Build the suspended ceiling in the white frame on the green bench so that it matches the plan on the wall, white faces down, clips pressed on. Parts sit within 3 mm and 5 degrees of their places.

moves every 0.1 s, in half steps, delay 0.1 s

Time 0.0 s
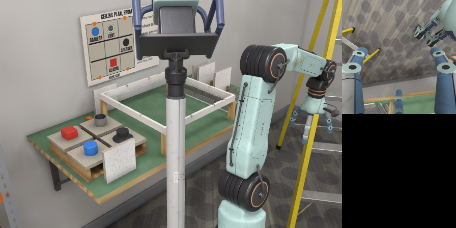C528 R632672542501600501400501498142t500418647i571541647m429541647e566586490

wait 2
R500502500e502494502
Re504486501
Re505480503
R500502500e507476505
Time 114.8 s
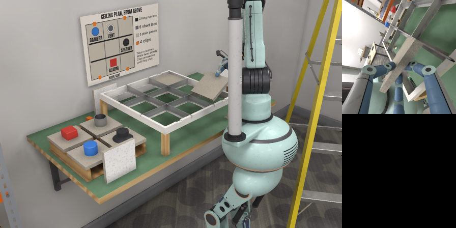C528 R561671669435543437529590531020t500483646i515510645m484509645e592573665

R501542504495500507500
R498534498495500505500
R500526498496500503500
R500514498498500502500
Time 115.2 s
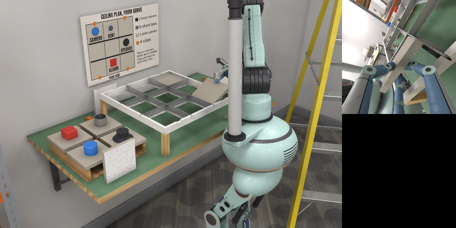C528 R561680669434536435525593527020t500483646i515510645m484509645e593580673

R500504500
hold
hold
Rt500501500i501500501m500500501
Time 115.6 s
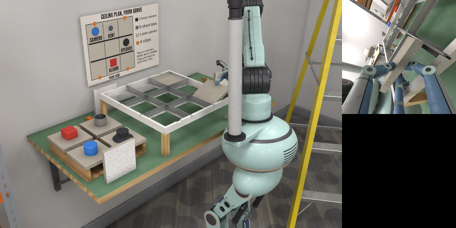C528 R561681669433536435524593527020t500483646i515510645m484509645e593580674

hold
Rt500499500i501500500m499500500
Rt500498499i502501499m497501499
Rt500496499i504502499m495502499
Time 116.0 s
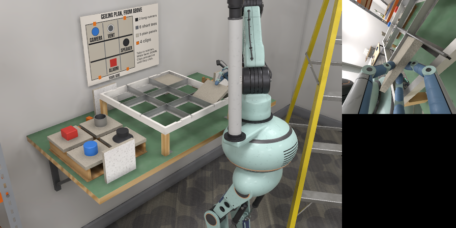C528 R561681669433536435524593527024t500480647i516511645m483511646e593580674

Rt500491499i509504500m492504500
Rt500493500i508503501
R505502503502500498500m496502501
R510504508
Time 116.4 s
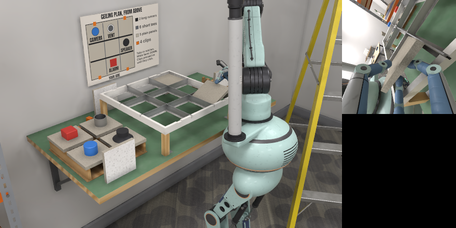C528 R562681670434536435525593527040t500473646i524515646m475515646e593580674

R512504512504500497500
R512504512505500495500
R510502508505500495500
R507502507505500495500
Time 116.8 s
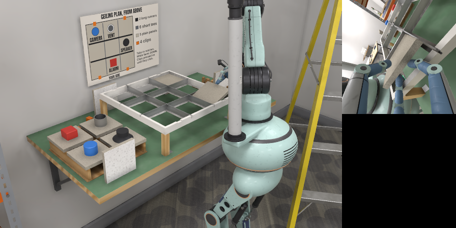C528 R564682672435540436527591530041t500473646i525516646m475515646e594580673

R505502505503500495500i501499501
R503500504503500495500
R503500504503500495500i500499500
R502500502504500497500
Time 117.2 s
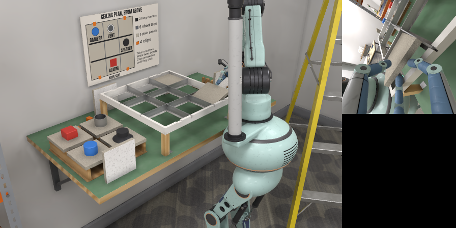C528 R565682673436544437530590532042t500472646i526515647m475515646e594579672

R504500501504500497500m501499500
R505498503503500495500
R507494507505500495500
R508490509507500493500
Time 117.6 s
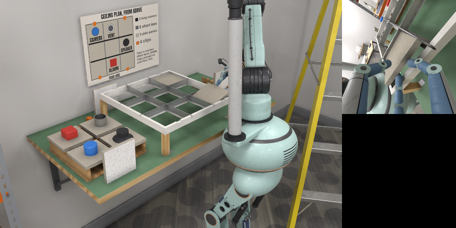C528 R566682674437547438532588534041t500472646i525515646m475514646e594578671

R507492507507500493500i499499500
hold
hold
hold
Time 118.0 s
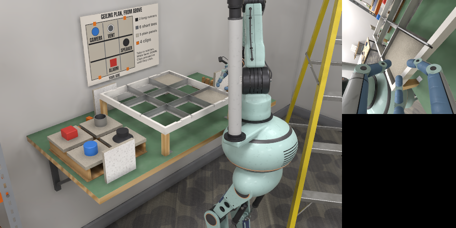C528 R567681675439552440536585538040t500472646i525514646m476514646e594575668

R501478504499502496500
R502458510499504492500
R504458524497510480500
R507468541494518468500
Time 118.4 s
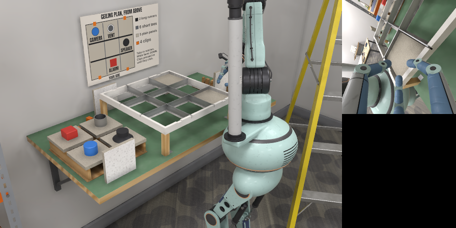C528 R568674678441556442543583535040t500472646i525514646m476514646e593571662

R508476559494526456500
R512484569493532448500
R513492575495538446500
R513496577499542445500
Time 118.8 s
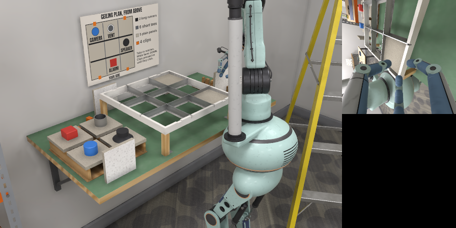C528 R570671692452573452577562518040t500472646i525514646m476514646e590568658

R514496579501546447500
R514498581503550449500
R514500579506550454500
R511502577509552456500
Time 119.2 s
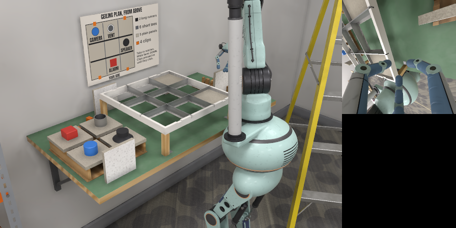C528 R574671710468589468595529487040t500472646i524514646m476514646e588568657

R514502579513554457500
R514504579515556459500
R513506575516554465500
R510510569517550469500
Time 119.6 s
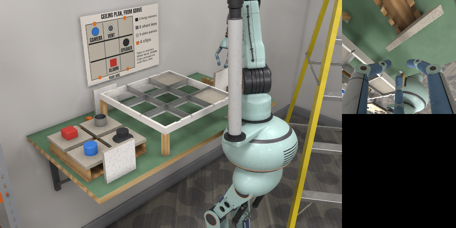C528 R576671726484598485589507454040t500472646i524514646m476514646e586569659

R510516559518546473500
R506522548517538479500
R505528530510522488500
R502530514505510495500
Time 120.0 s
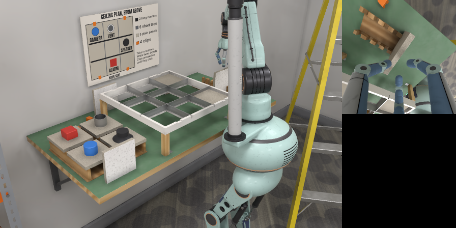C528 R579676739499600499570500429040t500472646i524514646m476514646e583572663

R501518504504504497500
hold
hold
hold
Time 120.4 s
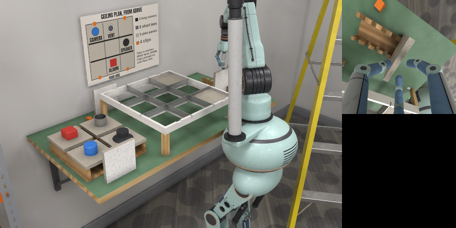C528 R579678739500600500569500427040t500472646i524514646m476514646e582573664

hold
R500508498
R498516498500500502500
R498526498
R498532500
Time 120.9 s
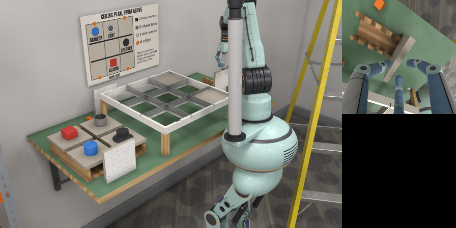C528 R578680739500600500569501427040t500472646i524514646m476514646e582573665

R498530500
R498522502
R498514502
R498508500
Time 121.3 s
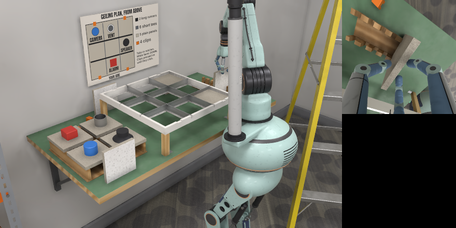C528 R578686739499600500569501427040t500472646i524514646m476514646e582575667

hold
hold
hold
Rt500512500i492496500m508496500
hold
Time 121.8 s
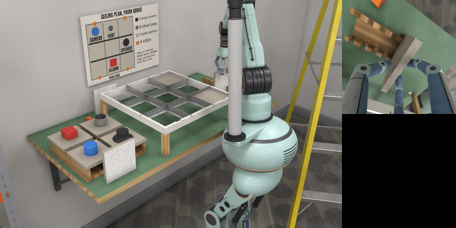C528 R578687739499600500569501427039t500473646i524514646m476514646e582575667

hold
Rt500505500m503498500
Rt500506500i496496500m504496500
Rt500508499i494495499m505494499
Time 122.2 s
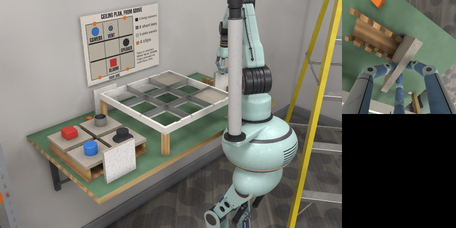C528 R578687739499600500569501427024t500483648i518511647m482511647e582575667

Rt500509498i493493498m506493498
Rt500510496i493492497m506492497
Rt500511493i493491495m506491495
Rt500512492i494490494m506490494
hold
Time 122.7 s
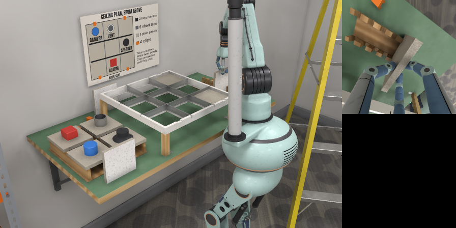C528 R578687739499600500569501427020t500483647i515510647m484510647e582575667

hold
R500478500
R500454500
R500442500
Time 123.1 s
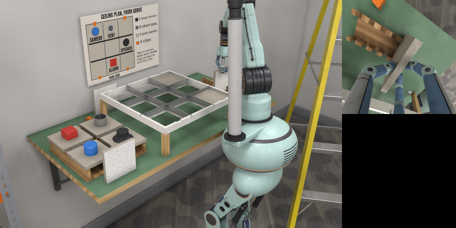C528 R578682739499600501569501427020t500483647i516510646m484510646e582574665

R497440496500498500500
R488440488497488505500
R476434478492478512500
R463428464487468520500
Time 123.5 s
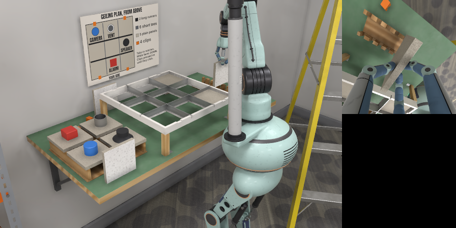C528 R575669736496600498575502433020t500483647i515510646m484510646e582569659

R451422452486458527500
R441424441487452531500
R439436444487454533500
R461462464492470522500
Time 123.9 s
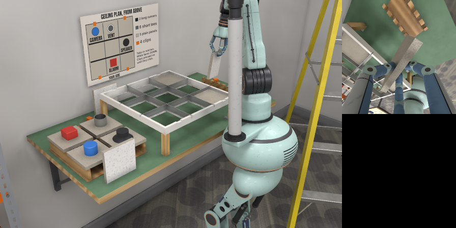C528 R563653724478596485591514460020t500483647i515510646m484510646e583565652

R486486488
hold
hold
R470482471495480517500
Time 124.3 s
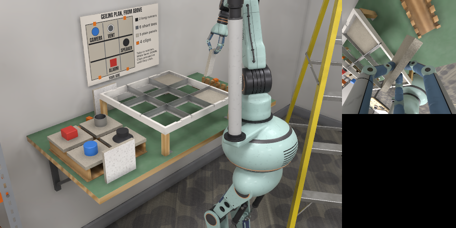C528 R561651723476595482592517465020t500483647i515510646m484510646e583565651

R439464440494460534500
R422462426495452541500
R422476426497454543500
R420496427497458543500
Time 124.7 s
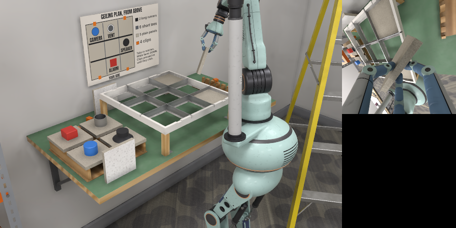C528 R548645710461587470592538490020t500483647i515509646m484510646e582563647

R420514425495460543500
R420526425495464543500
R420532427497466543500
R420534427499468543500
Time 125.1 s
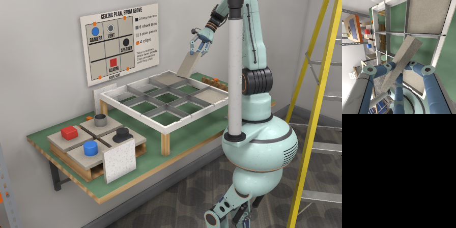C528 R528649691446570453572567517020t500483647i515509646m484509646e578563646

R420538427500470545500
R425542430500474545500
R430546435501478542500
R447550450502486534500
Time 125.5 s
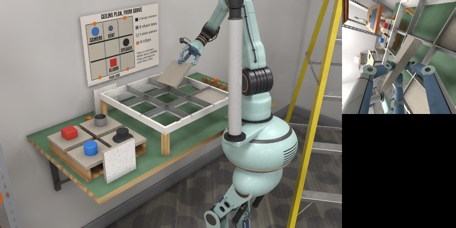C528 R514656677438554443547584528020t500483647i515509646m484509646e574566649

R463554464500490524500
R480548481500494512500
R493538493
R500520498
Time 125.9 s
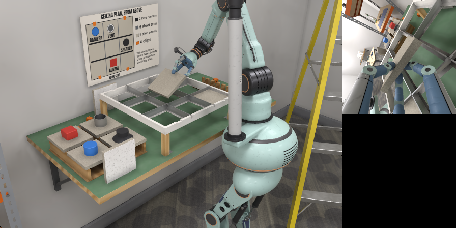C528 R506667671435545438532589531020t500483647i515509646m484509646e567572658

hold
hold
R500500500
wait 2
R502522500497500505500
